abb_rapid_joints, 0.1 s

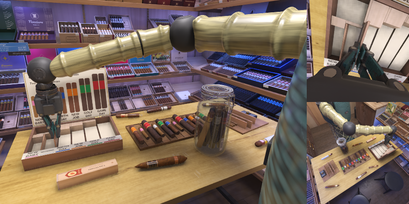R joints 91 11 75 73 91 75 -99, 859 96 832, 7 -2 -100, -31 -95 0, 4. Torso joints 636. Base. Camera 156 228 1189, 70 -62 -36, -66 -76 1
MoveAbsJ [90.5,11.4,74.8,73.4,90.7,74.8,-99.3], vmax, fine, tool0;
g_MoveTo 4.2;
Set_torso [635.6];
Set_base [0.0,0.0,0.0];

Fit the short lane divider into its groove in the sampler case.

MoveAbsJ [90.4,11.2,74.7,73.3,90.9,75.1,-99.3], vmax, fine, tool0;
g_MoveTo 0.0;
Set_base [-0.1,0.0,0.0];
